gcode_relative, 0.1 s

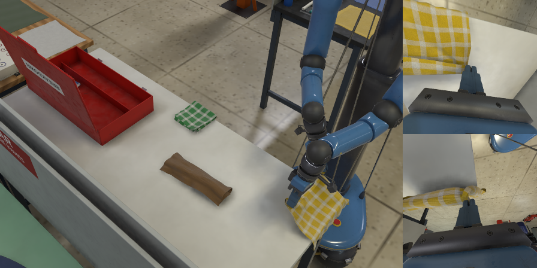R 418 82 120, 7 45 -89, -100 1 -7, 3. L 623 89 120, 27 -5 -96, 96 1 27, 2. Base. Camera 1457 400 1305, -52 -46 -72, -68 74 3

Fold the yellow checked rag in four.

T1 G91 G1 X0.3 Y-11.3 Z-1.6 A-1.0 B0.2 C-0.1 S5.3
T2 G91 G1 X0.9 Y-10.6 Z-2.3 A-0.9 B-0.2 C-0.1 S1.0
